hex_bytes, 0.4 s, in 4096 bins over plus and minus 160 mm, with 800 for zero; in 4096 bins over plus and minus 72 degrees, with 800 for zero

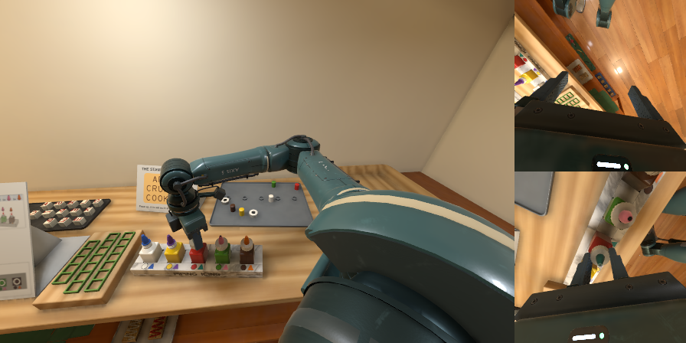R -170 406 303, 0 100 0, 64 0 -77, 31. L -318 236 -13, 0 100 0, -67 0 -74, 110. Base. Head -48 31. Camera 516, 0 52 85, 100 0 0

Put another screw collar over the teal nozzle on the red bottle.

7FF80180580380B8089FB800800800800800800000800800800800800
